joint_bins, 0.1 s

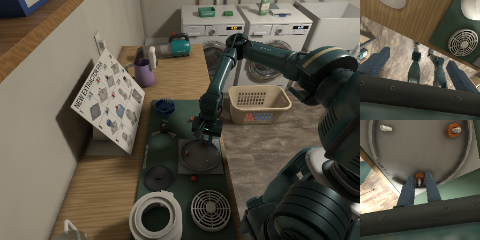R joints 83 68 -101 119 -101 76 -7, 376 -288 35, 1 1 -100, 86 -50 0, 21. L joints 115 41 -99 100 -70 94 -122, 449 172 261, 0 0 -100, 0 -100 0, 110. Torso joints 464. Base. Camera 605 225 709, -17 -69 -70, -97 25 -2

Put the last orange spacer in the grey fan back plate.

131 129 130 130 131 132 128 70 128 128 128 128 128 128 128 255 128 128 128 128
